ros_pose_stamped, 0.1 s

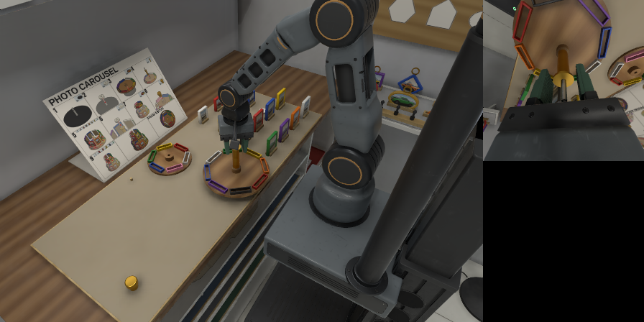R 392 -11 141, 2 1 -100, 75 66 2, 41. Base. Camera -9 590 770, 39 -61 -69, -85 -53 -1
pose: {position: {x: 0.3920, y: -0.0110, z: 0.1413}, orientation: {x: 0.410, y: 0.912, z: 0.007, w: 0.008}}
gripper: {position: 0.0412}
base: {forward: 0.0000, left: 0.0000, turn_left: 0.000}

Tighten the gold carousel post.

pose: {position: {x: 0.3920, y: -0.0110, z: 0.1412}, orientation: {x: 0.304, y: 0.953, z: 0.008, w: 0.008}}
gripper: {position: 0.0282}
